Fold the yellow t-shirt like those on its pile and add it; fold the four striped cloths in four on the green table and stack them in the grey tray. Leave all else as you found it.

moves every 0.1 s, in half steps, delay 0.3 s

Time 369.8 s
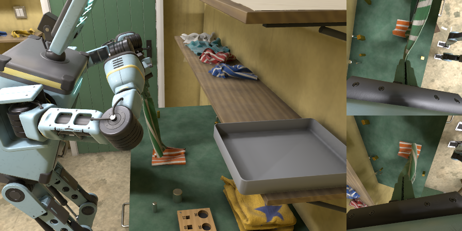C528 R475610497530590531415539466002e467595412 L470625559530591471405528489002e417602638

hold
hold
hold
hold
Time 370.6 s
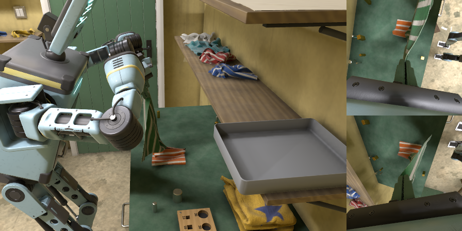C528 R475610497529590531415539466002e467595412 L470625559530591471405528489002e417602638

hold
hold
hold
hold
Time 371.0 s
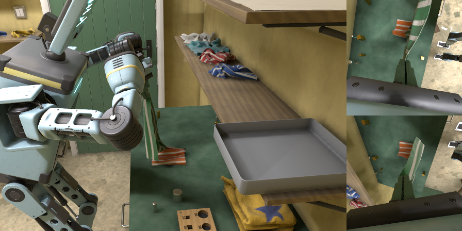C528 R475610497530590531415539466002e467595412 L470625559530591471405528489002e417602638

hold
hold
hold
hold
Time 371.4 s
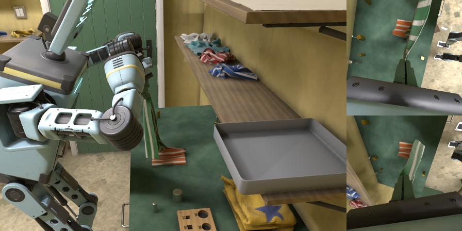C528 R475610497530590531415539466002e467595412 L470625559530591471405528489002e417602638

hold
hold
hold
hold
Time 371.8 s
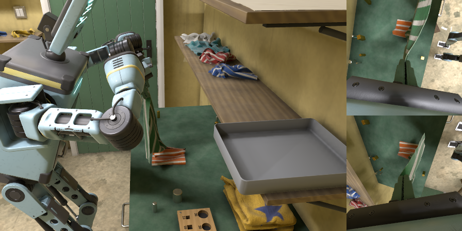C528 R475610497530590531415539466002e467595412 L470625559530591471405528489002e417602638

hold
hold
hold
hold
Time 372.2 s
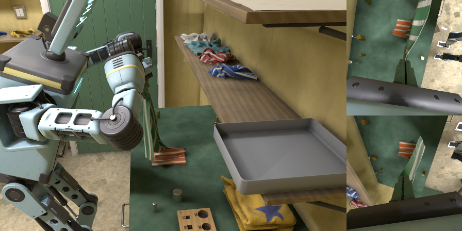C528 R475610497530590531415539466002e467595412 L470625559530591471405528489002e417602638

hold
hold
hold
hold
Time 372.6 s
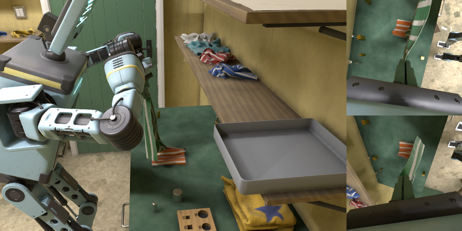C528 R475610497530590531415539466002e467595412 L470625559530591471405528489002e417602638

hold
hold
hold
hold
